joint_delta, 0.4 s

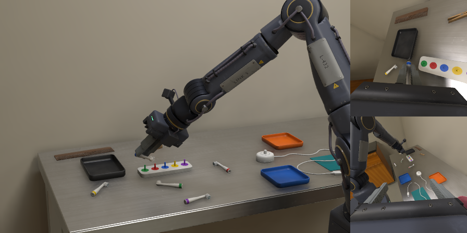R joints -4 -9 -3 120 47 61 90, 350 -83 297, 22 86 -45, 94 -31 -13, 110. L joints -14 42 -68 100 65 9 90, 488 563 78, 40 54 -74, 16 -84 -52, 10. Torso joints 488. Camera -788 971 610, 89 -35 -31, -36 -93 1

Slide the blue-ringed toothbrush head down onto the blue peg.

R500500500499500500500500 L486450544531368438297490
